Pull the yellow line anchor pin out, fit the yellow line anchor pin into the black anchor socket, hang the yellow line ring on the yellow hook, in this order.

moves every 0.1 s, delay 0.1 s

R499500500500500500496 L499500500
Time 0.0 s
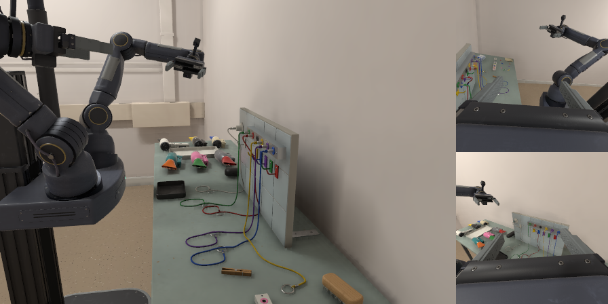C515 R432495428572514568569492428110e336489444 L460508548489520403403479507110e389482607

R505503506500500503500
R513508515500501507489
R522515524499502512500
R529520530498503515492
R533525530497504516500
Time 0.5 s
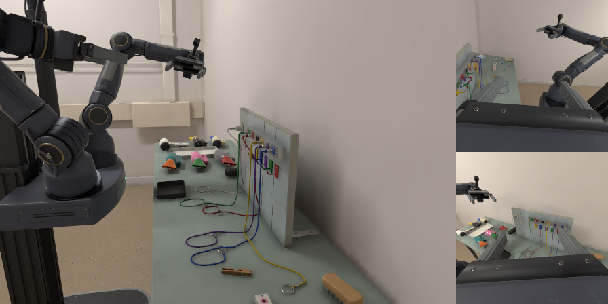C515 R440499436571524567568500427093e338486447 L459508548489520403403479507110e389482607

R534529528496506516494
R534533524495508516500
R534534518494509514493
R535537515492510512500
R535539511491510511493
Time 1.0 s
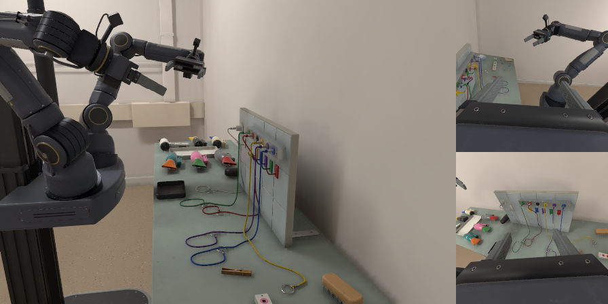C515 R461519450568552552554512417079e351477451 L460508548489520403403479507110e389482607

R535539507490511508500 L499499500
R535540504490511506493
R535538503490510503500
R536538503489509500492
R537535504490508497500
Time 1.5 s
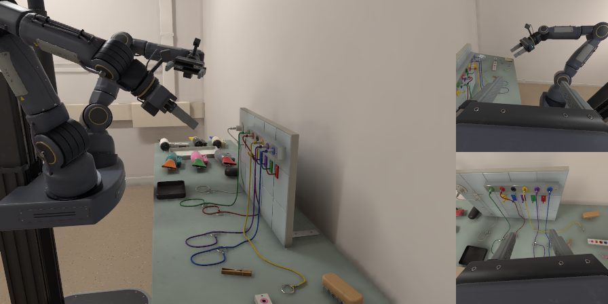C515 R480539452569566530539502408058e365473448 L460508548489520403403479507110e389482607

R538534506490507493500
R528524506493504493500
R512508503
Re504499504
hold
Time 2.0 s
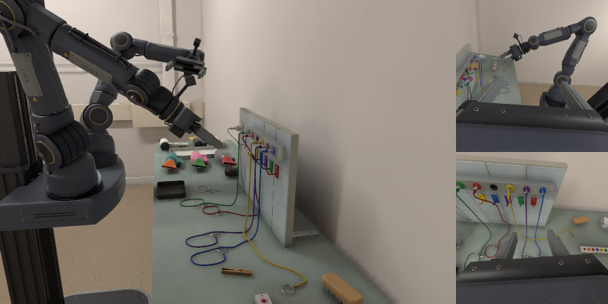C515 R494551455575564517531489406057e383472441 L460508548489520403403478507110e389482607

R499500499e502498507
Re502497508
hold
Re501498507
Re502497511
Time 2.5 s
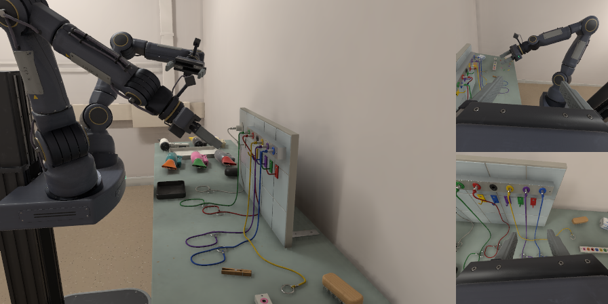C515 R493551455575564517531488406057e383471445 L460508548489520403403479507110e389482607

hold
Re502498510
Re503497514
Re503497515
Re503497516
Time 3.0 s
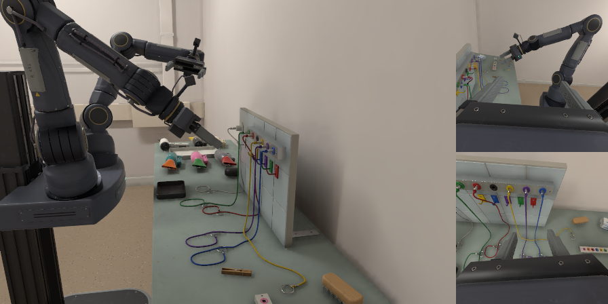C515 R494551455575564517531488406057e385470451 L460508548489520403403478507110e389482607

R499499500500500500492e504498517
R503501502500500498500e505500502
R508504504500500496500e506503480
R510504504500501495500e506507462
R509509505499501496500
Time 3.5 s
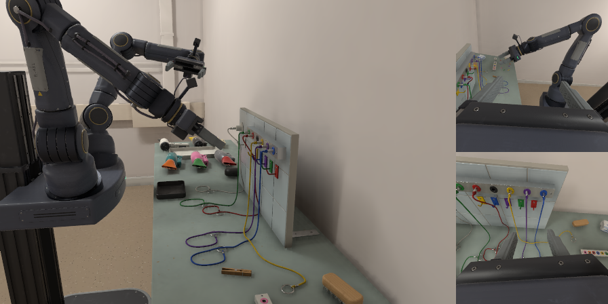C515 R496552456578561516530487405053e387470453 L460508549489520403403478507110e389482607

R507514507e514518443
R509507506499500496500e513526439
R511499503500501493500e512530442
R512502508501500492493e522540442
R516507515502499489500e535553440
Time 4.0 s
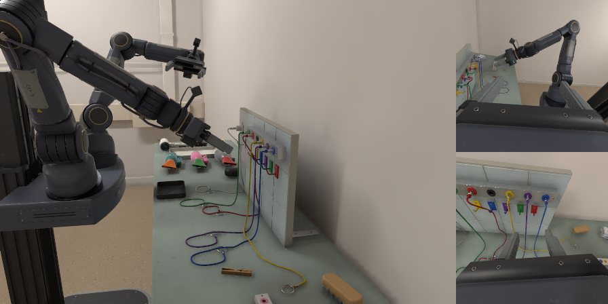C515 R502556459583554515528483405043e393481423 L460507548489520403403479507110e389482607

R519507519504499487495
R518504522506500485500
R513501521507500484496
R509498520509500484500
R505495517511501485497
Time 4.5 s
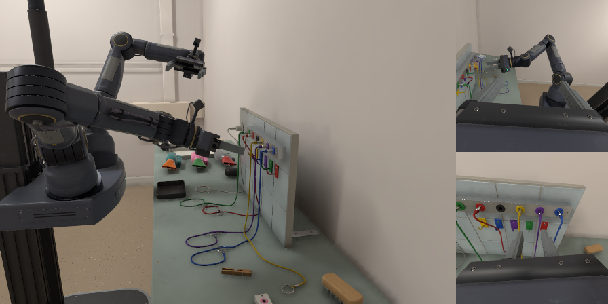C515 R511559470594529520525486404033e414514397 L460508548489521403403478507110e389482607

R503493515511501485500
R502493513510500486500
R501494511509500489500
R500496507506501493500
R499498504503500496500
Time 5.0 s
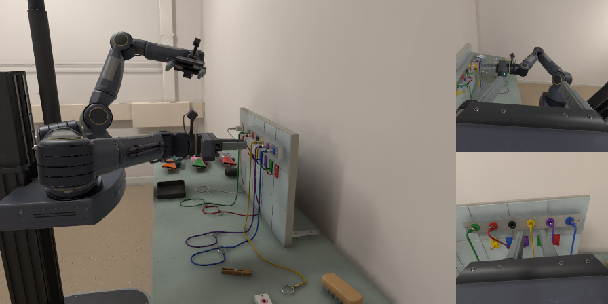C515 R513556477598503521522499402030e425544392 L460508548489521403403478507110e389482607

R499499502501500498497
R499499500500500500497
R499499500500500500497
R499499500500500500497
hold
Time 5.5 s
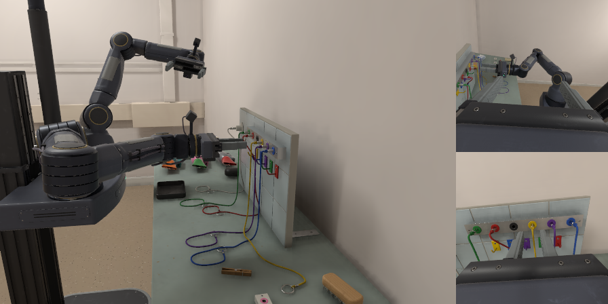C515 R513556477598500521521500402027e427548393 L460508548489520403403479507110e389482607

hold
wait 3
R498498500
hold
hold
hold
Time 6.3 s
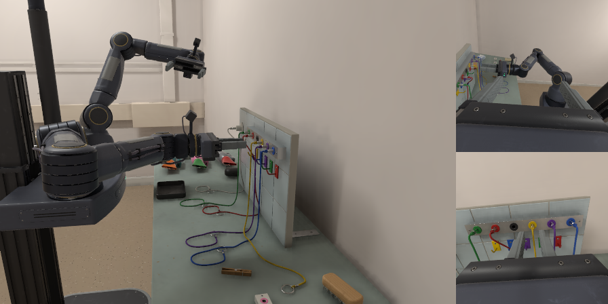C515 R513556477598500521521500402027e427548392 L460508548489520403403478507110e389482607

R508500502
R518501504
R519500504
R515499503
R513499503
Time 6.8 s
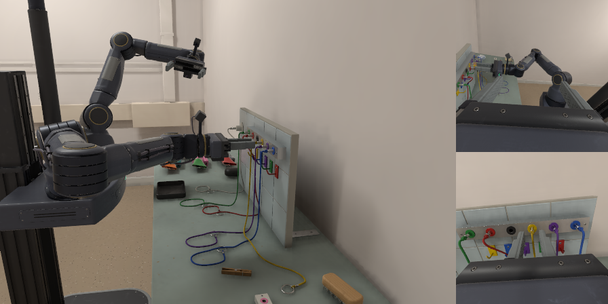C515 R520556478598500521521500402027e430549395 L460508548489520403403478507110e389482607

R511499503
R506500502
R501500501500499500500
hold
R498498500500500500473
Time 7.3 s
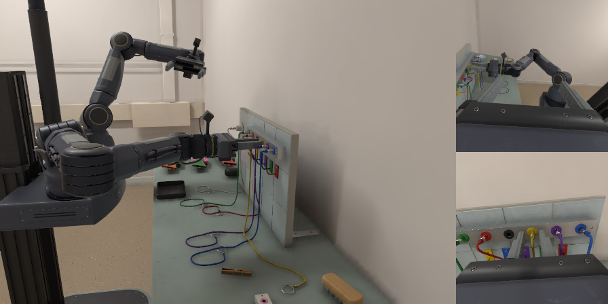C515 R525556479598500522522500402027e433549396 L460508548489520403403478507110e389482607

hold
hold
hold
hold
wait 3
R494499499
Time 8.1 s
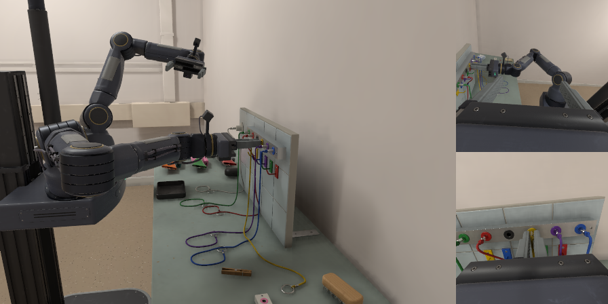C515 R524556479598500522522500402008e433549396 L460508548489520403403478507110e389482607

R488499498
R484499497
R482499497
R482499501
R484499507
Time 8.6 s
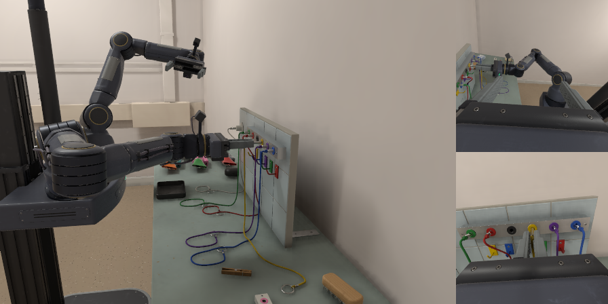C515 R518556478598500522522500402008e430549394 L459507548489521403403479507110e389482607

R488500519
R491500528
R497499525
R503499516
R503499507
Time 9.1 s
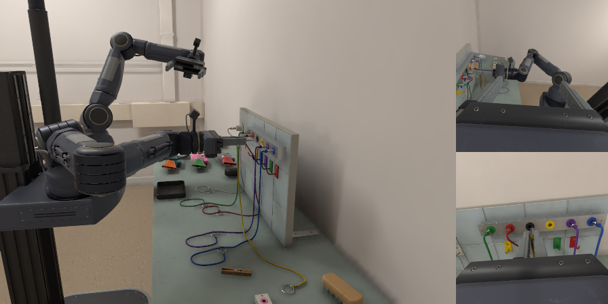C515 R515556489598500522522500402008e439550401 L460508548489520403403478507110e389482607

hold
hold
hold
hold
hold
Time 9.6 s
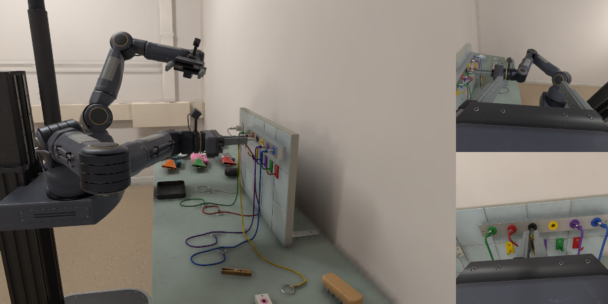C515 R515556490598500522522500402008e440550401 L460508548489520403403479507110e389482607

hold
hold
hold
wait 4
R502499501
R504499501
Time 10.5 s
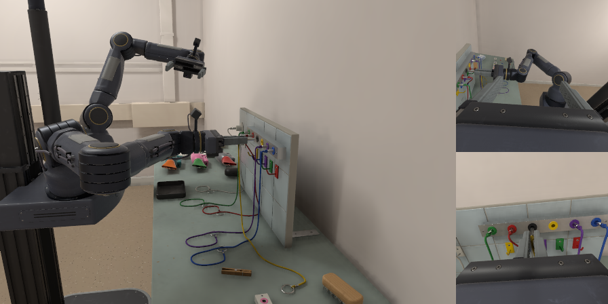C515 R515556490598500522522500402008e440550401 L460508548489520403403478507110e389482607

R505499501
R504499501
hold
R500499500
hold
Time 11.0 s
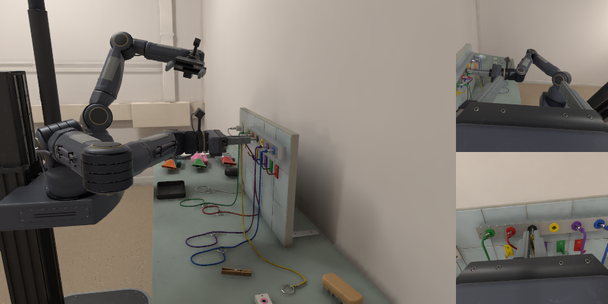C515 R518556490598500522522500402008e441550402 L460508548489520403403478507110e389482607

hold
R504499501
R509499502
R511499503
R511499503
R509499502
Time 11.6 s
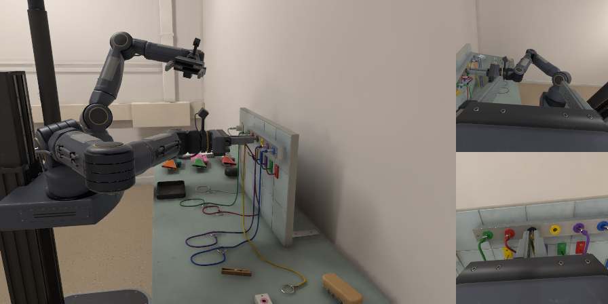C515 R521556491598500522522500402008e442550403 L459507548489520403403479507110e389482607

R507499502
R505499501
hold
R501499500
R498499500
